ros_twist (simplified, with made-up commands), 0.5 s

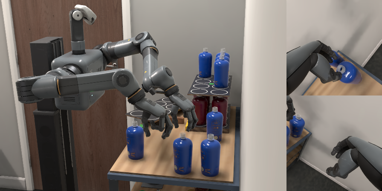R 518 -499 282, 0 0 -100, 100 0 0, 40, tips 17 18 124, 26 75 125, 6 75 124, -13 40 67. L 581 -251 215, 0 0 -100, -94 35 0, 40, tips 17 -19 123, 26 -75 125, 6 -75 125, -13 -40 66. Base. Camera 760 -1728 803, -22 93 -29, 98 22 -3

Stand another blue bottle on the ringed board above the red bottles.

right_twist: {linear: {x: 0.000, y: 0.000, z: 0.000}, angular: {x: 0.00, y: 0.00, z: 0.00}}
right_gripper: {position: 0.040}
right_thumb: {thumb_x: 0.000, thumb_y: 0.000, thumb_z: 0.000}
right_index: {index_x: 0.000, index_y: 0.000, index_z: 0.000}
right_middle: {middle_x: 0.000, middle_y: 0.000, middle_z: 0.000}
right_ring: {ring_x: 0.000, ring_y: 0.000, ring_z: 0.000}
left_twist: {linear: {x: 0.000, y: 0.000, z: -0.067}, angular: {x: 0.00, y: 0.00, z: 0.00}}
left_gripper: {position: 0.028}
left_thumb: {thumb_x: 0.000, thumb_y: -0.012, thumb_z: -0.001}
left_index: {index_x: -0.002, index_y: 0.013, index_z: 0.000}
left_middle: {middle_x: 0.000, middle_y: 0.012, middle_z: 0.000}
left_ring: {ring_x: 0.000, ring_y: 0.000, ring_z: 0.000}
cmd_vel: {linear: {x: 0.000, y: 0.000}, angular: {z: 0.000}}
